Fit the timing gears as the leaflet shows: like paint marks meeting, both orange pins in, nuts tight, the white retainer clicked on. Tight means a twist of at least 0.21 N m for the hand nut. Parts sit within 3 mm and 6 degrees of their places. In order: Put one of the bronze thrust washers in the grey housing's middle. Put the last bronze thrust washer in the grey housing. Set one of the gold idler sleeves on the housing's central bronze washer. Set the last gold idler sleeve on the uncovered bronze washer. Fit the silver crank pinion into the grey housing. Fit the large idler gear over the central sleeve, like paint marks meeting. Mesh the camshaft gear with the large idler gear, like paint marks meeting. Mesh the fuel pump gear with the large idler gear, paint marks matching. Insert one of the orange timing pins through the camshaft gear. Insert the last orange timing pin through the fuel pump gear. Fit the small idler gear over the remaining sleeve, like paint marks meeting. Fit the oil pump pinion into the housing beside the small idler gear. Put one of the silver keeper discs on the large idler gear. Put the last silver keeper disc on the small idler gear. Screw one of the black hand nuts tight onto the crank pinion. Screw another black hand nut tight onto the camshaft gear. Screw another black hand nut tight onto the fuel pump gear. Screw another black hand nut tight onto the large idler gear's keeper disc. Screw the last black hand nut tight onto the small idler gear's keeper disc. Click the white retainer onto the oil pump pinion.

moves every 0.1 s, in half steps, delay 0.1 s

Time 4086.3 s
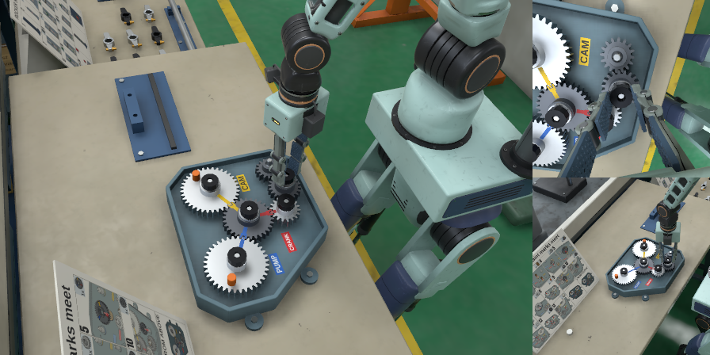C549 R524679410500600500572500570032e570535416

hold
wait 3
R500500500500500500515
R500500500500500500509
hold
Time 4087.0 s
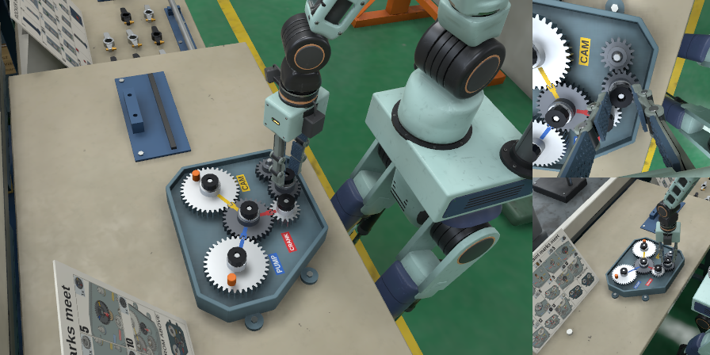C549 R524679410500600500572500570038e570535416

hold
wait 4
R500500500500500500478
hold
hold
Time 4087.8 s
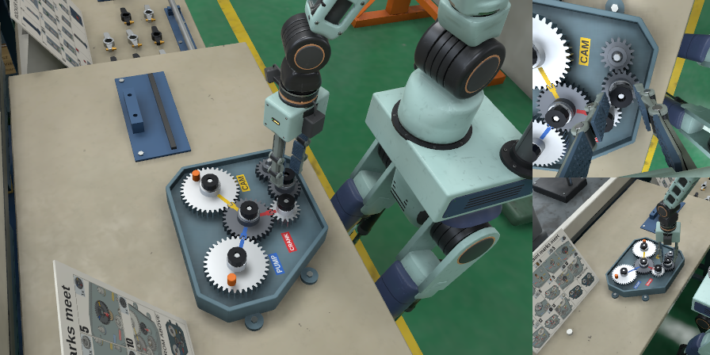C549 R524679410500600500572500570037e570535416

hold
hold
hold
hold
